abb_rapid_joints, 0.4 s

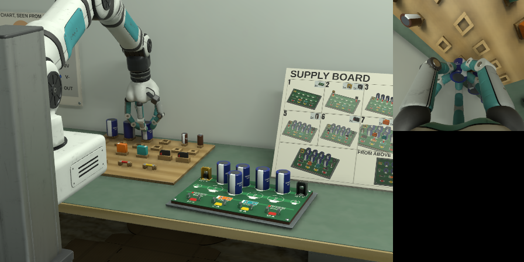R joints -9 61 59 -2 50 -74, 796 105 64, 17 0 -98, 12 99 2, 27, tips 0 -20 145, 20 -6 145, 13 18 146, -12 19 146, -21 -6 145. Torso joints 702. Base. Camera -863 -684 607, 89 34 -30, 35 -94 -1
MoveAbsJ [-8.5,61.5,58.7,-2.0,49.7,-73.5], vmax, fine, tool0;
g_MoveTo 27.3;
Set_thumb [0.0,-20.5,144.9];
Set_index [20.2,-6.2,145.0];
Set_middle [13.2,17.7,145.9];
Set_ring [-12.2,18.8,145.6];
Set_little [-20.6,-6.4,144.5];
Set_torso [702.0];
Set_base [0.0,0.0,0.0];

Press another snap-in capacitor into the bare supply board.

MoveAbsJ [-8.5,59.9,59.5,-2.0,50.5,-73.6], vmax, fine, tool0;
g_MoveTo 33.0;
Set_thumb [0.0,16.3,113.8];
Set_index [-25.2,8.2,97.5];
Set_middle [-16.8,-23.4,93.9];
Set_ring [16.7,-23.3,94.5];
Set_little [24.6,7.9,97.4];
